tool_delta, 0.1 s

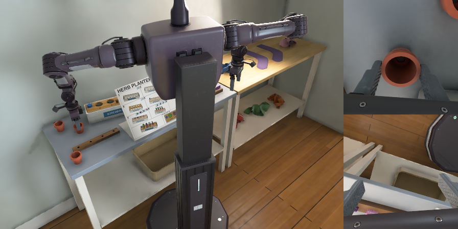R 336 787 1349, 0 100 0, -48 0 -88, 110. L -577 935 1198, 0 100 0, -40 0 92, 55. Base. Camera 985, -2 59 81, 100 4 0

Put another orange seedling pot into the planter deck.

R500500500 L499501491500500500492 B500500500
